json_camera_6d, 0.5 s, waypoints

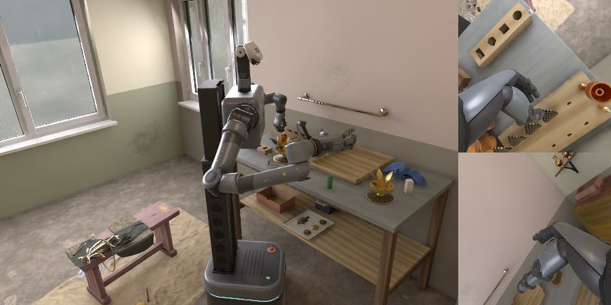R 396 -73 1269, 38 -34 86, 92 11 -37, 96, tips 17 -10 123, 28 100 125, 6 105 125, -18 104 121. L 377 -176 2395, 57 48 67, 57 -81 9, 24, tips 17 -26 123, 25 -67 124, 6 -67 125, -13 -40 66. Base. Camera 933, -7 -91 -41
{"right": {"position": [0.396, -0.073, 1.269], "rotation": [-0.033, -0.932, -0.360, 0.923, 0.110, -0.368], "gripper": 0.096, "thumb": [0.017, -0.010, 0.123], "index": [0.028, 0.100, 0.125], "middle": [0.006, 0.105, 0.125], "ring": [-0.018, 0.104, 0.121]}, "left": {"position": [0.377, -0.176, 2.395], "rotation": [-0.585, -0.330, 0.741, 0.573, -0.814, 0.090], "gripper": 0.024, "thumb": [0.017, -0.026, 0.123], "index": [0.025, -0.067, 0.124], "middle": [0.006, -0.067, 0.125], "ring": [-0.013, -0.040, 0.066]}, "base": [0.000, 0.000, 0.000]}

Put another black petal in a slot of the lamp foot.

{"right": {"position": [0.396, -0.073, 1.269], "rotation": [-0.033, -0.932, -0.360, 0.923, 0.110, -0.368], "gripper": 0.096, "thumb": [0.017, -0.011, 0.122], "index": [0.029, 0.104, 0.124], "middle": [0.006, 0.105, 0.125], "ring": [-0.018, 0.105, 0.121]}, "left": {"position": [0.401, -0.169, 2.415], "rotation": [-0.586, -0.336, 0.737, 0.574, -0.815, 0.085], "gripper": 0.024, "thumb": [0.017, -0.027, 0.123], "index": [0.025, -0.068, 0.124], "middle": [0.006, -0.067, 0.125], "ring": [-0.013, -0.041, 0.066]}, "base": [0.000, 0.000, 0.000]}
